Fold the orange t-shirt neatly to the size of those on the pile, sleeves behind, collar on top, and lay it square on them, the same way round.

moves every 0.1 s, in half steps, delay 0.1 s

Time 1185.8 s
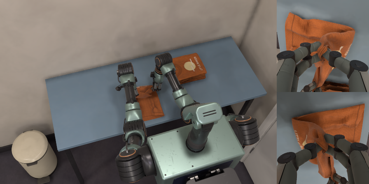C556 R524869507485599496514498401000t500493642i512508645m488508645e567829440 L493868496515599505457502590000t500506643i512490646m488492645e497829418

hold
hold
hold
hold
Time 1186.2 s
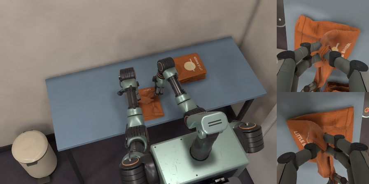C556 R526869502485599496514498401000t500493642i512508645m488508645e569828435 L495869492515599505457502590000t500506643i512490646m488492645e499829412

hold
hold
hold
hold
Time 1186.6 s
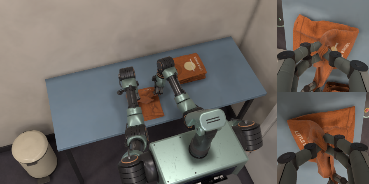C556 R526869503485599496514498401000t500493642i512508645m488508645e569829435 L495869492515599505457502590000t500506643i512490646m488492645e499829412

hold
hold
hold
hold
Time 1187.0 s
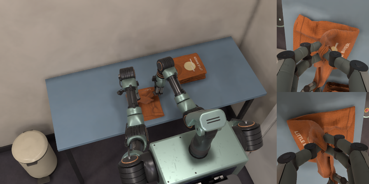C556 R526869503485599495514497401000t500493642i512508645m488508645e569829435 L495869492515599504457502590000t500506643i512490646m488492645e499829412

hold
hold
hold
hold
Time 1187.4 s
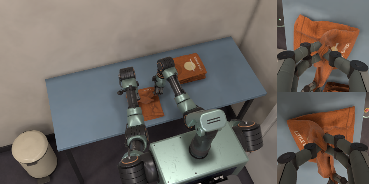C556 R526869503485599495514498401000t500493642i512508645m488508645e569829435 L495869492515599505457502590000t500506643i512490646m488492645e499829412

R502502494 L502502494
R503506490497500500500 L502506491498500499500
R504514485494500501500 L504514485495502496500
R506520482493500502500 L503518482494502495500
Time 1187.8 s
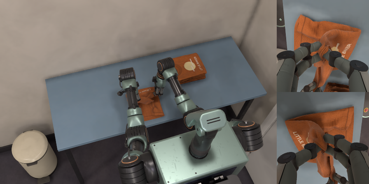C556 R526870502485599494514496401000t500493642i512508645m488508645e569829434 L495870491515599504457503590000t500506643i512490646m488492645e499829412

R508524481492498501500 L505522481495502494500
R508522481492498501500 L506522482495502494500
R508522481493500499500 L506522482494504495500
R508524481493500499500 L505524481494504498500
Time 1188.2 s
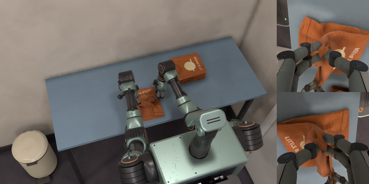C556 R527875498484598488515491402000t500493642i512508645m488508645e570831434 L496875488520598499459509591000t500506643i512490646m488492645e498831410

R508524481493498499500 L503524482494502498500
R506522482494498498500 L505522484494502498500
R505520484494498498500 L504520485494502498500
R503520482494500498500 L505522484494502498500
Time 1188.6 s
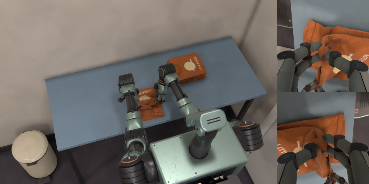C556 R529881494486598483516486402000t500493642i512508645m488508645e571833432 L497880484521598494461514591000t500506643i512490646m488492645e498832409

R506522482496500499500 L504522485494502498500
R506522482496498499500 L504522485496502499500
R507520485494498498500 L504520485496502499500
R505518486494500498500 L505520486496502499500
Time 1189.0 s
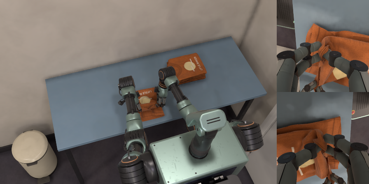C556 R530886491487597479516482403000t500493642i512508645m488508645e572834431 L498886481523597490463518591000t500506643i512490646m488492645e498833409

R503514490496500499500 L503514492497502498500
R502510491 L502508494
L501502496
hold
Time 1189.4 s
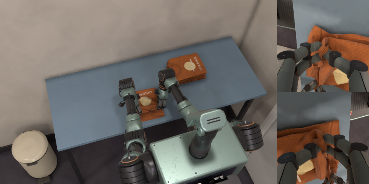C556 R530889489488596477516479404000t500493642i512508645m488508645e573835431 L499889480524596488464521591000t500506643i512490646m488491645e497833408

hold
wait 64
R502498494 L502496494497500500500
R503496490497500500500t500512493i500489495m500488494 L503496490t500488494i500513495m500511495
R501496488496498499500t500500499i500499499m500498498 L503496490497502500500t500500499i500503498m500501499
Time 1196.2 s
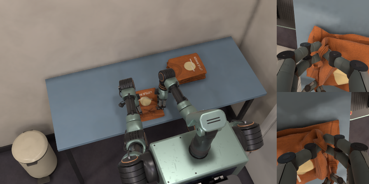C556 R531889489488596477516479404000t500493642i512508645m488508645e573835431 L499889480524596487464521591000t500506643i512490646m488491645e497833408

R502496491t500492503i500506502m500506501 L502496491t500509502i500496500m500494501
R501496493497500500500t500486503i500512501m500512501 L502496494497500498500t500515503i500490501m500489501
R501496493496500499500t500488503i500509502m500510502 L503496492497500498500t500512503i500492501m500491501
R502496494t500488501i500510501m500510501 L502496491496500499500t500511502i500490501m500490501
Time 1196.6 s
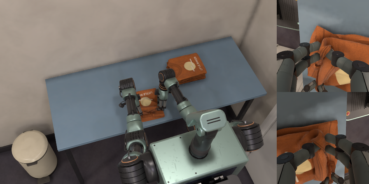C556 R531888488488596474517476404010t500487644i512513646m488513646e573835431 L500888478524596485465523591010t500514644i512487646m488487646e498834408

R502496494498498499500t500496500i500504500m500504500 L503496492t500504500i500495500m500495500
R502496491496498499500t500494500i500506500m500506500 L502496494497502500500t500506500i500493500m500494500
R502494491t500497500 L503496492496502499500t500503500i500496500
R502494494497500500500t500494500i500506500m500506500 L501496493t500506500i500494500m500494500
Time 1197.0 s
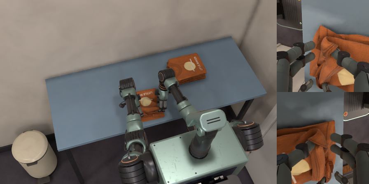C556 R531888486489595472518474405028t500477645i512522647m488522647e572834431 L500888477524595483465525590028t500523645i512478646m488478646e498833408

R501496493497500500500t500497500i500504500 L501496493497500498500t500504500i500496500m500496500
R501496493497500498500t500495500i500506500m500506500 L502496491497500498500t500506500i500495500m500494500
R501496493497500498500t500496500m500504500 L503496492497500500500t500504500i500496500m500496500
R501496496 L502496494
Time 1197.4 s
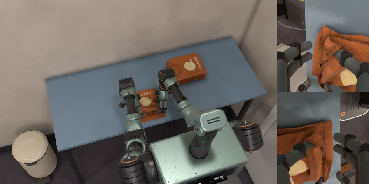C556 R531887485490595469517471406039t500472645i512528647m488528647e572834431 L500887476526595480466528590040t500529646i512472647m488472647e497833409

hold
hold
hold
hold
B498500500
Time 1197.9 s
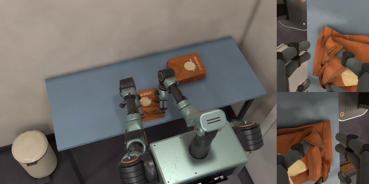C556 R531887485490594468517470406045t500468645i512531647m488530647e572834432 L501887476525595479466529589045t500532646i512469647m488470647e498833409

B496500500
B494500500
B493500500
B492500500
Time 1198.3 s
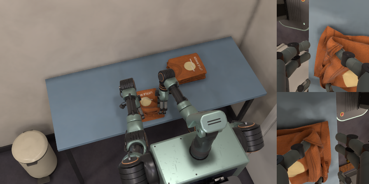C556 R532887484490594468517470406045t500468645i512531647m488530647e573834430 L501887474525595479466529589045t500532646i512469647m488470647e498833407

B491500500
B490500500
B489500500
B490500500
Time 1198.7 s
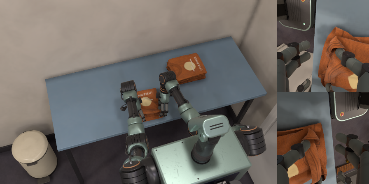C556 R533887480490594468517470406045t500468645i512531647m488530647e574834427 L502887470525595479466529589045t500532646i512469647m488470647e499833404

B490500500
B492500500
R501498498 B493500500
B494500500
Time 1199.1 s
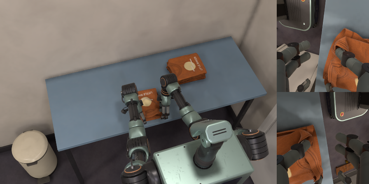C556 R534887476490594469517470406045t500468645i512531647m488530647e575834423 L504887466525595479466529589045t500532646i512469647m488470647e500833400

B496500500
B498500500
hold
hold
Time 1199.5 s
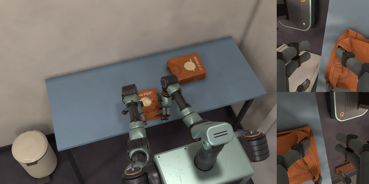C556 R535887474490594469517470406045t500468645i512531647m488530647e576834421 L504887465525595479466529589045t500532646i512469647m488470647e501833398

B499500500
B492500500
B479500500
B469500501
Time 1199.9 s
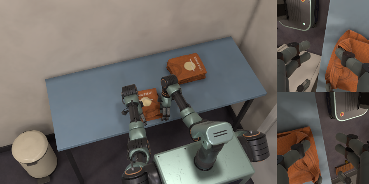C556 R535888473491594468517470406045t500468645i512531647m488530647e576834420 L504888464525594479466529589045t500532646i512469647m488470647e501833397

B471500501
B483500500
hold
hold
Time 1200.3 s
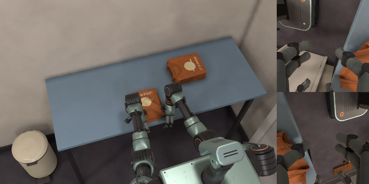C556 R539886461490595469518471406045t500468645i512531647m488530647e579834409 L508886451525595480466528590045t500532646i512469647m488469647e505833386

hold
hold
hold
hold
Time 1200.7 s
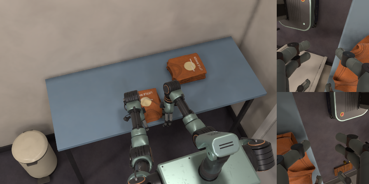C556 R538887465491594468517470406045t500468645i512531647m488530647e579834411 L507887455525594479466529589045t500532646i512469647m488469647e504833387

hold
hold
hold
hold
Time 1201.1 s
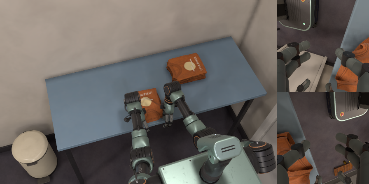C556 R538887464490594468517470406045t500468645i512531647m488530647e579834410 L507887454525595479466529589045t500532646i512469647m488469647e504833387

R502490497502500501500i500499500 L501490496502494501500i500501500
R502484497503500502500t500501500m500499500 L500484497502488501500t500499500m500501500
R501482498505500504500 L498482499499480502500
R500484503505502504500 L496484502496474505500
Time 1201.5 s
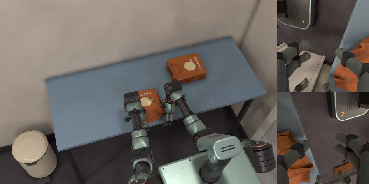C556 R538885464489595470518472406044t500469645i512530647m488530647e579834410 L507885454526595481460528587044t500531646i512470647m488470647e505834386

R501484506503502502500t500501500i500499500 L495484504495468506500t500499500i500501500m500501500
R504484505503500502500 L496482505497464508500
R502482507506500502500t500504499i500496499m500497499 L495482506497462508500t500496499i500503499m500503499
R502482507506500502500t500501500i500499500m500499500 L495482506497462508500t500498500i500502500m500502500
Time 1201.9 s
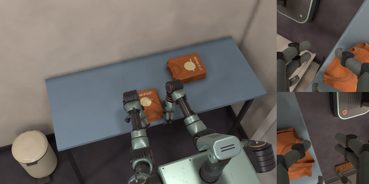C556 R538882465487595473518475405043t500470645i512529647m488529647e579835409 L506882456526595485439528574043t500530646i512471647m488471647e505834386

R500480513508498503500t500504499i500497499m500497499 L491480511498460506500t500496499i500503500m500503500
R501482516509498502500t500501500i500499500m500499500 L492482514498462506500t500499500i500501500m500501500
R499482517510498503500t500503500i500497500m500498500 L491482515499462507500t500497500i500502500m500502500
R499484517508498503500t500500501i500500501m500499501 L493484515499462507500t500501500i500500501m500500501
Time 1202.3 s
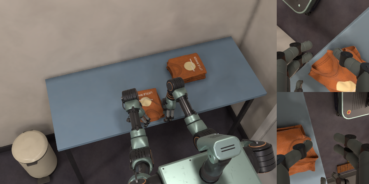C556 R538879469486596478519481404037t500473645i512527646m488527646e579835409 L504879459525596490420526553037t500527645i512473646m488473646e504834387

R501486516508498503500t500502500i500498500m500498500 L495486514498460506500
R500490513506498502500t500499500i500501500m500500501 L497490510495462504500
R498494509504498501500t500499500 L497494508495462504500
R497496508504496501500i500501500 L497496508495462504500i500501499m500501499
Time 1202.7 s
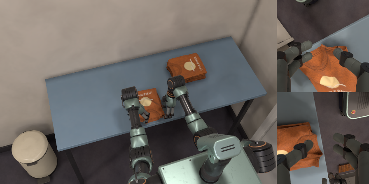C556 R538876472484597482521486403036t500473645i512526647m488526647e580834410 L503877462523597494407524527038t500528645i512473647m488473647e504833387

R498496506 L498496506495464504500t500499500
R499496504502498501500m500499499 L498496506493464502500
R499496504502498501500 L498496506493462502500
R498496506503498502500i500499500 L498496506493462502500t500501500
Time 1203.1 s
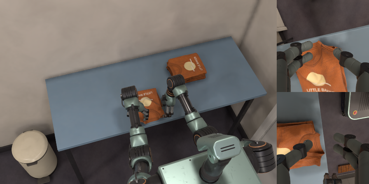C556 R537876474483597483523487403037t500473645i512527647m488526647e579833411 L502876464523597496403523500036t500527645i512474646m488474646e503832388

R498496506504498501500 L499498504493462502500t500498500i500502500m500502500
R499496504 L499498504494462501500t500501500i500499500m500499500
R499496504503498500500 L499496504494462501500t500497500i500502500m500502500
R499498504502498501500 L499496504493462502500t500500501i500499500m500499500
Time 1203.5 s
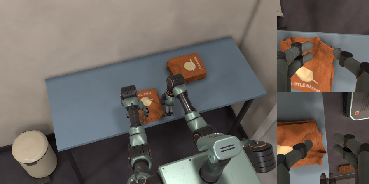C556 R537876475483597485524490403036t500473645i512526647m488526646e579833412 L502876465523597497406521472035t500527645i512475646m488475646e503831389

R499498504502498501500 L499496504493462502500
R498498506502498501500 L499496504493464502500t500500501i500500501m500500501
R499496504503498500500t500501500 L499496504493462502500
R499496504503498500500 L499498504494462501500
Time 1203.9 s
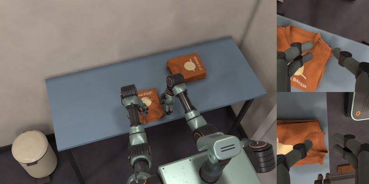C556 R536876477483598486526491404036t500473645i512526647m488526646e579832413 L501876467522598498418517446035t500526646i512474647m488474647e502830390

R498496503 L499498504494462501500
R498498503502498501500 L498496503493462502500t500500499i500500499
R498498503502498501500 L498496503493462502500m500500499
R499496502502498501500 L500498503493462499500
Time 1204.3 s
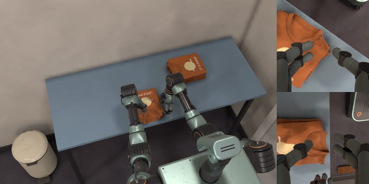C556 R536876478483598487527492404035t500474645i512526647m488526646e579831414 L501875468521598499436513424034t500526646i512475647m488475647e502830390

R499496502503498500500i500499500 L500498503493462499500
R499498502 L499498502493464502500
R496498502502498501500 L499496502493464502500
L500496503493462499500
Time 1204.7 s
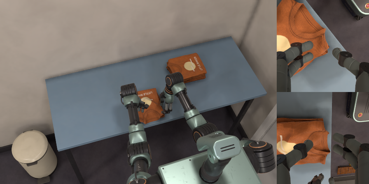C556 R535875479483598488528493404035t500474645i512525647m488526646e579830414 L500876469521598500459508409034t500526645i512475646m488475646e502829391

R497498500500498500500 L500496503493462499500
R497498500501498498500 L500498500494462501500
R497496500 L500498500493462502500
R498496499 L500498500492462501500
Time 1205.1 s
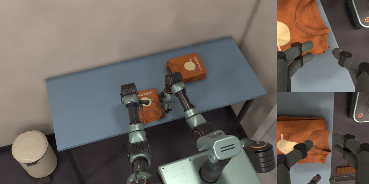C556 R534875480483598488530494405035t500474645i512525647m488526646e578829415 L500875470521598501486504401034t500526645i512475646m488475646e501829391

R498496499502498501500 L502496501493462499500
R496498499 L501498498493464499500
L501498498494466501500
R497498498501500498500 L501498498494468501500
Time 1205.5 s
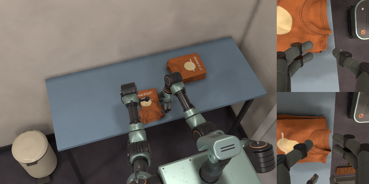C556 R534875480483598489531495405035t500474645i512525647m488526646e578829415 L500875470520598501513498401034t500526645i512475646m488475646e501828392

R497498498 L501498498494476501500
R497496498 L501498498497484500500
R497496498500498500500
R500498497
